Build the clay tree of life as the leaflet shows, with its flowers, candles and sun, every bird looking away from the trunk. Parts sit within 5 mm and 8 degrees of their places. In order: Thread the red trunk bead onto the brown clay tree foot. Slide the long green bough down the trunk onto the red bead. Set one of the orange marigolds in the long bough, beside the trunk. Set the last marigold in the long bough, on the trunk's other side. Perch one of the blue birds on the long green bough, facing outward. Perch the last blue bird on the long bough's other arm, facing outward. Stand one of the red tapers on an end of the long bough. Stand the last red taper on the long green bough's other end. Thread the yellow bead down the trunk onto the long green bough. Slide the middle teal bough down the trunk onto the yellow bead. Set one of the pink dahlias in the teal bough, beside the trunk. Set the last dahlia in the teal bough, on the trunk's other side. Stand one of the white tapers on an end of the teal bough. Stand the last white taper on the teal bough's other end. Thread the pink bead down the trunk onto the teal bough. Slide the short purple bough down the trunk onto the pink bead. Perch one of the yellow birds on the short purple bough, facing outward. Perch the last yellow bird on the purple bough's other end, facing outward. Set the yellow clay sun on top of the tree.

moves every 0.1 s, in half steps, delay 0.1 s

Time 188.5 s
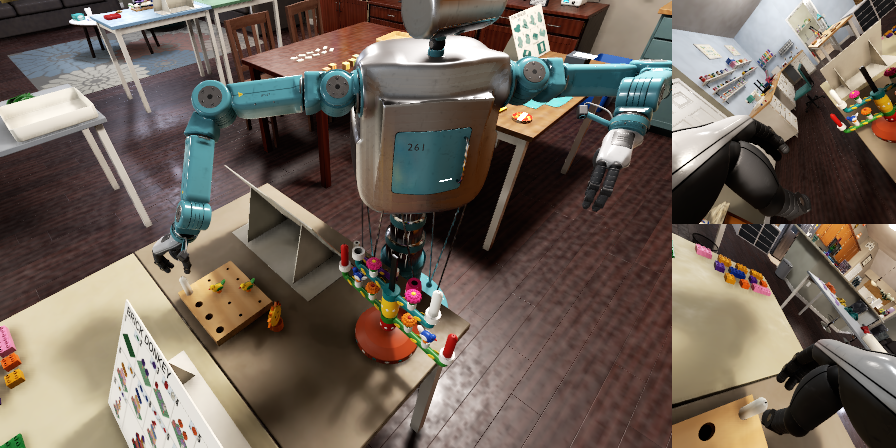C541 R387690420500600500403500524040t515520624i521574626m504574625e425597471 L629622401487597478550526583059t515490625i522416626m504416626e696596484

hold
hold
hold
R501520499t500506500i500494500m500495500
R503542497
R504556496t500506500i500494500m500495500
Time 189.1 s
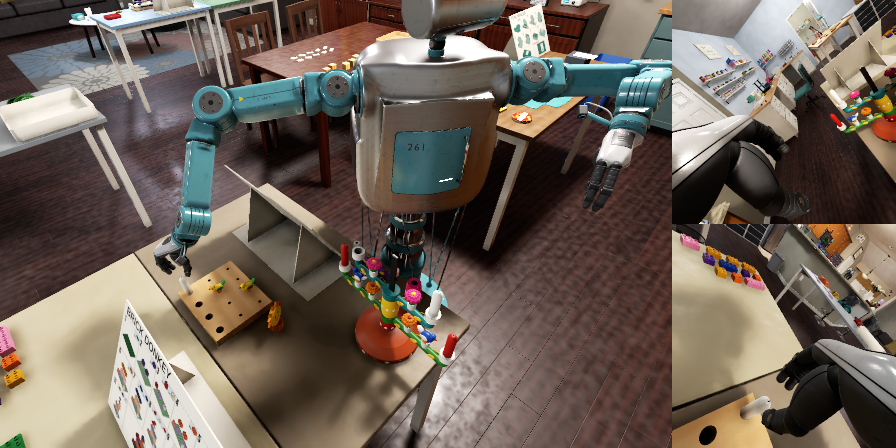C541 R387693420500600501404500528038t515521624i521573626m504573625e425600468 L629622401486597478550526583059t515490625i522416626m504416626e696596484

R503554497499500499500t500504500i500494500m500495500
R501540499t500504500i500494500m500495500
R500524500t500504500i500494500m500495500
Rt500504500i500494500m500495500
R500504500t500504500i500494500m500495500
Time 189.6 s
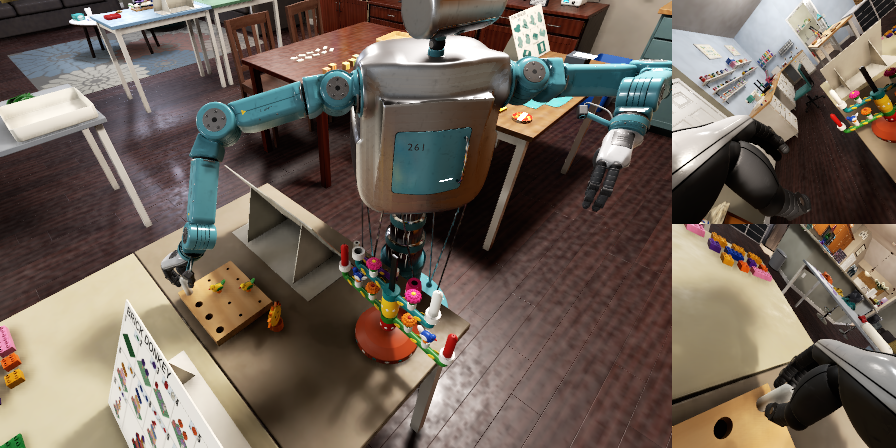C541 R387704419501600500404501529022t515528624i521564626m504565625e427607464 L629622401486597478550526583059t515490625i522416626m504416626e696596484

Rt500504500i500493500m500495500
Rt500499500i500499499m500495500
Rt500503499i500496498m500499499
Rt501509498i499494498m500499499
Rt501512497i499493498
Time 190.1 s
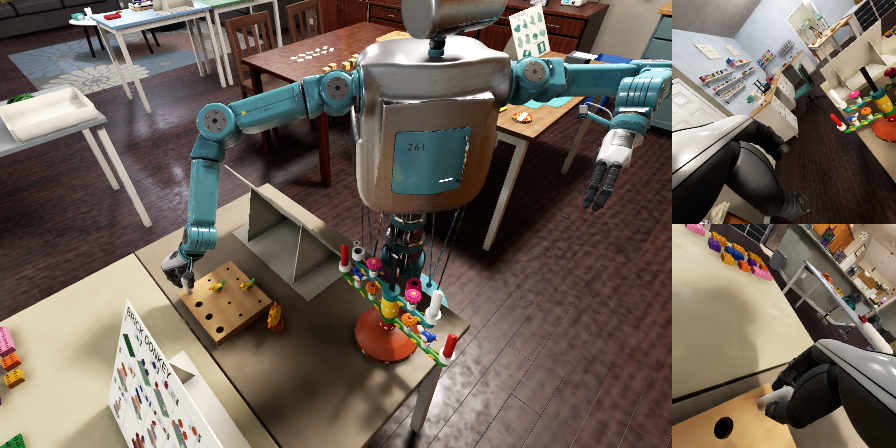C541 R387705419501600500404501528015t515529625i521559626m504559626e427607464 L629622401486597478550526583059t515490625i522416626m504416626e696596484

Rt501510497
Ri500493498m501497499
Ri500492498
R500494500t501510498
R500470500i499492497
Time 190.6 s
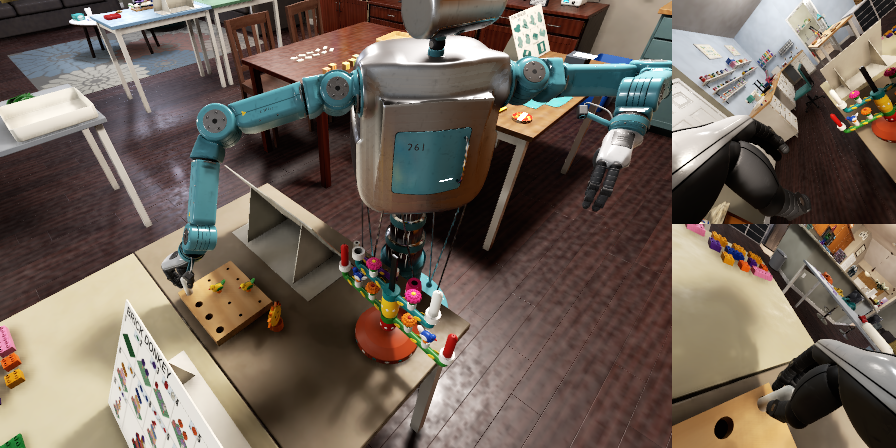C541 R387705419501600500404501528013t515531624i522558626m504560625e427607464 L629622401487597478550526583059t515490625i522416626m504416626e696596484

R501440499
R511410497500496500500t502511497
R521392496500490500500t502512496
R531392495500476500500i499492497m500496498
R541400493501462499500t502513496e498440558
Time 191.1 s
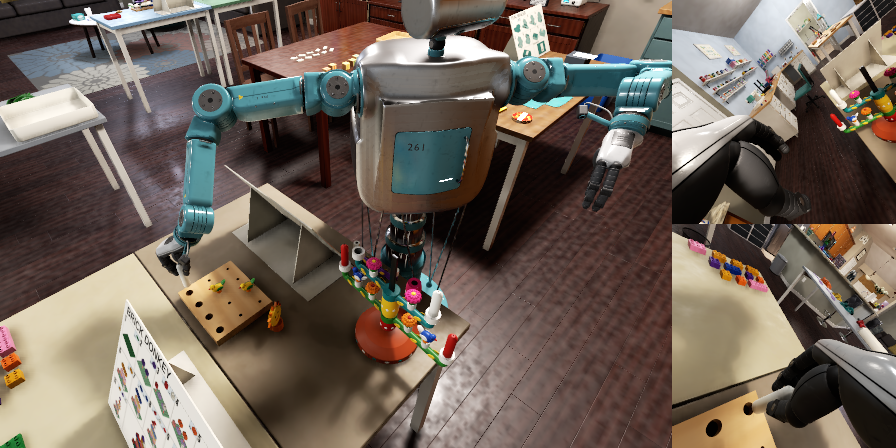C541 R389688419500600500403500525013t515531624i521558626m504560625e425596471 L629622401487597478550526583059t515490625i522416626m504416626e696596484

R548410492501454499500e502448559
R552416491501450499500
R555422491501446499500
R557426492500446500500
R559432492500444500500
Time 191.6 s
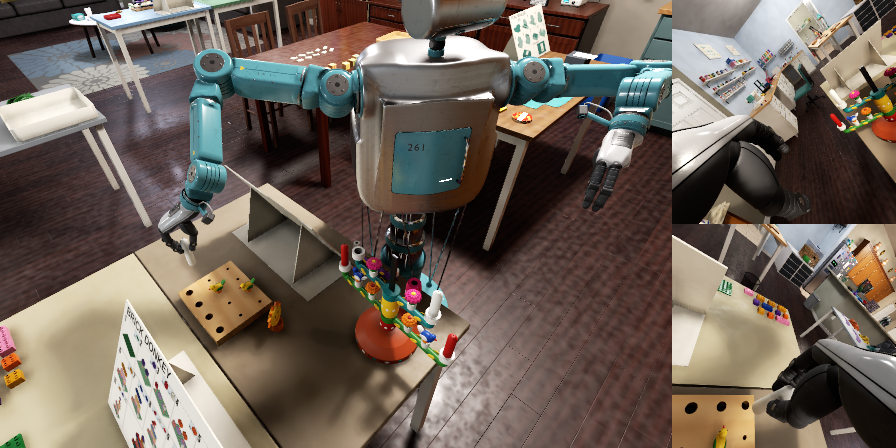C541 R402664417500600501401500484012t515531624i521558626m504560625e426582486 L629622401487597478550526583059t515490625i522416626m504416626e696596484

R561436493501442499500
R562440492501442499500
R564442494500440500500
R564446494500440500500e519474543
R567448494501440499500e518478536
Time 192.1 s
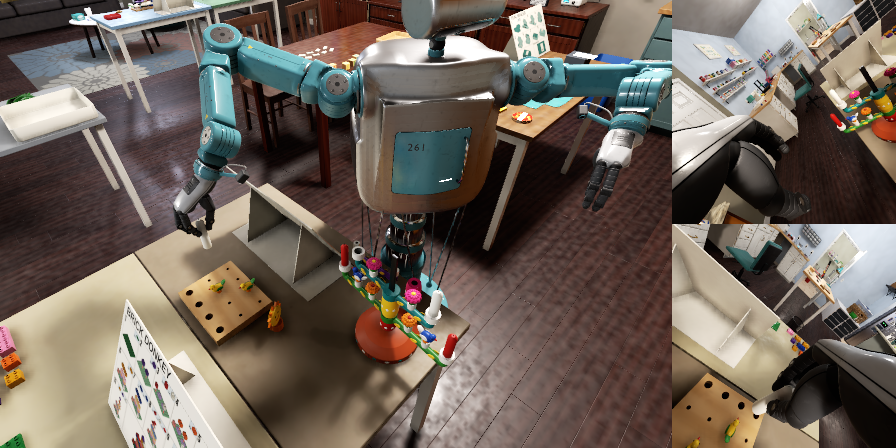C541 R416649415499600501419500441012t515531624i521558626m504560625e431571498 L629622401487597478550526583059t515490625i522416626m504416626e696596484

R567452494500438497500e518478530
R567456494500438497500e517480526
R568460495500438500500
R571462495500436500500
R571466495500436497500
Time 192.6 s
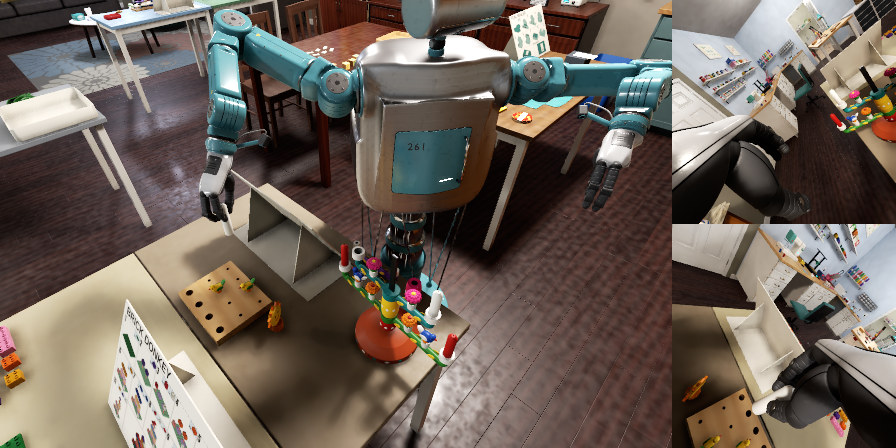C541 R436635413498600501469500405012t515531624i521558626m504560625e435566505 L629622401487597478550526583059t515490625i522416626m504416626e696596484

R572470494500436497500e489524500
R572474494500436497500e482538490
R574476495500436497500e478542477
R575480496501436499500
R576482495501436499500
